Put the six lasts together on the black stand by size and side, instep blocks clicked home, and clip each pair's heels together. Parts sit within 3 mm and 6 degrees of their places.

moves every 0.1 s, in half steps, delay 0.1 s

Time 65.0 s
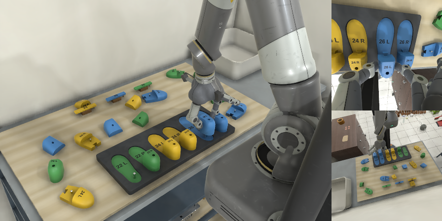C536 R538673471513598511575483563039t500467676i530626655m500529679r470627655e538521411

R502508502
R502510502
R500510502
R500508500
R500510498
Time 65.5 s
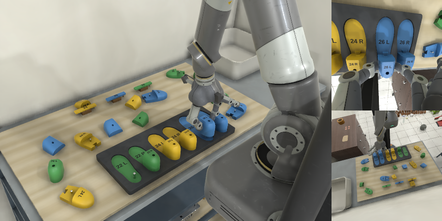C536 R538675471514598511575483563039t500467676i530626655m500529679r470627655e537523413

R500510498
R500510500
R500510500
R500510500
R500510500
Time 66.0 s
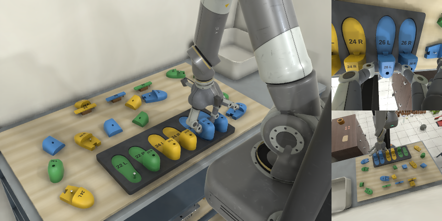C536 R538678471514598511575483563039t500467676i530626655m500529679r470627655e535524415

R500508500
R500504500
hold
R502500500
hold
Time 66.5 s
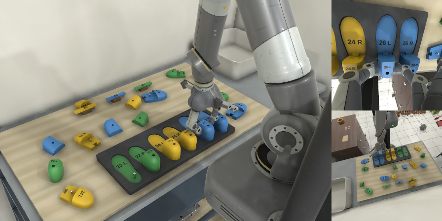C536 R538680471514598511575483563039t500467676i530626655m500529679r470627655e534525416

Rt500520494m500469488
Rt500507498m500489497
Rt500499500m500501500
Rt500498500m500502500
Rt500497500m500503500
Rt500496500m500503500
Rt500495500i500500501m500506499r500499501
Rt500497500i500499501m500504499
Rt500500499m500502499
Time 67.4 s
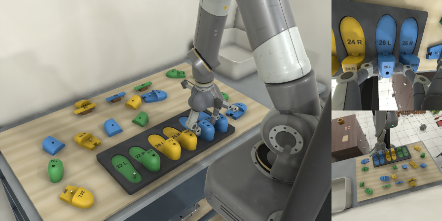C536 R539680471514598511575483563051t500461676i530626655m500535679r470626656e534525417

Rt500501500r500499501
Rm500499500
Rt500501500
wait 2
R500476500
R502452502
R507436518498490502500
R515436539497478504500
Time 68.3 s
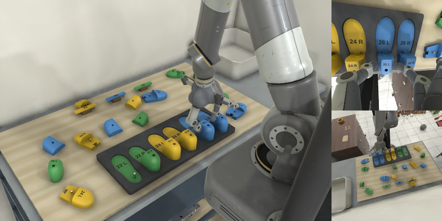C536 R539675472513598511575483563050t500462676i530625656m500536678r470625657e537522413

R525456564495466503500
R532478579495456503500
R534494590493450503500
R533500592493448503500
R535506594495448503500
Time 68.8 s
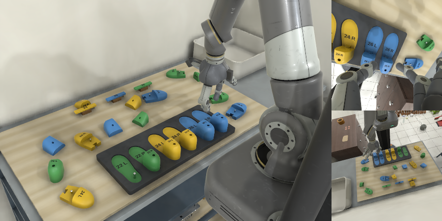C536 R545664489507599510550488586050t500462676i530625656m500536678r470625657e548521418

R538512599495444503500
R540518601493442503500
R539522603493442503500
R538526601494444501500
R535530594494448499500
